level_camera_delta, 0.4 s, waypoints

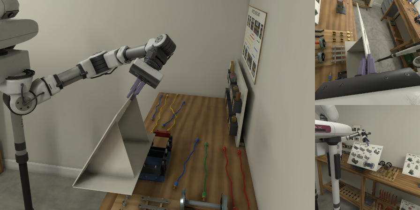R -74 345 939, -48 67 -56, -86 -49 15, 3. Base. Camera 717, 1 37 93, 100 -4 0

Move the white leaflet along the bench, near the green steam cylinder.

R500500500500500501497 B479450500
